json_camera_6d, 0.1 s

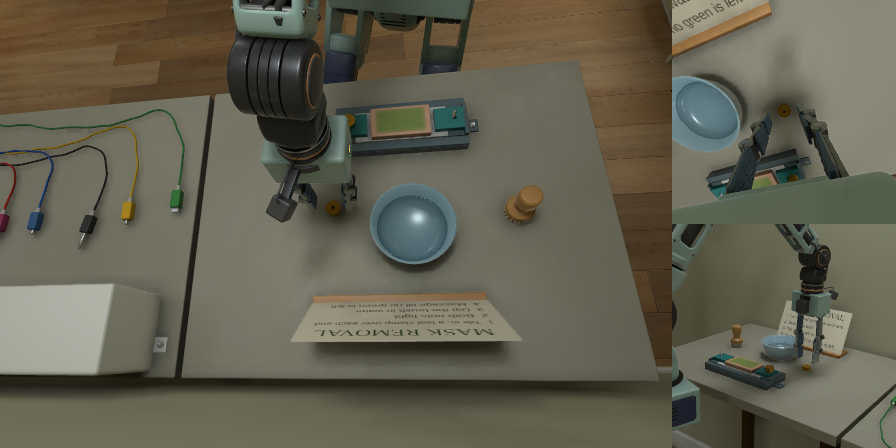R -10 -40 590, 14 31 94, -99 -2 15, 47. Base. Camera 594, -14 -32 -94
{"arm": {"position": [-0.010, -0.040, 0.590], "rotation": [-0.064, 0.952, -0.301, -0.988, -0.018, 0.154], "gripper": 0.047}, "base": [0.000, 0.000, 0.000]}

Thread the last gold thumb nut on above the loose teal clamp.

{"arm": {"position": [-0.010, -0.039, 0.594], "rotation": [-0.069, 0.950, -0.303, -0.988, -0.022, 0.156], "gripper": 0.047}, "base": [0.000, 0.000, 0.000]}
